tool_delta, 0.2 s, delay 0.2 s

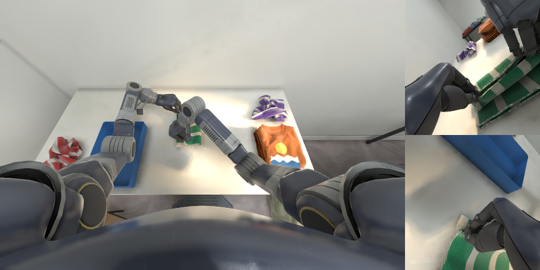R -99 608 298, 21 98 0, -98 21 0, 0, tips 15 40 124, 22 48 125, 6 52 126, -12 47 122, -28 49 110. L -132 603 460, 42 91 0, -91 42 0, 0, tips 13 -47 124, 21 -52 126, 3 -50 127, -13 -47 122, -28 -49 109. Base. Head 0 62. Camera 666, 0 88 47, 100 0 0

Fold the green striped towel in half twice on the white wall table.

R499493492t505536480i497479489m499487493r500500500l500500500 L497485496495499500500t507463479i497524488m503514493l500500500
